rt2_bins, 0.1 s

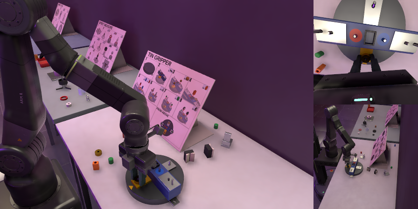R 321 -266 46, 0 0 -100, 17 -99 0, 25. Base. Camera 59 -695 613, 53 68 -51, 79 -61 0

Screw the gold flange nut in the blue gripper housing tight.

0 128 128 128 128 128 87 255 128 128 128
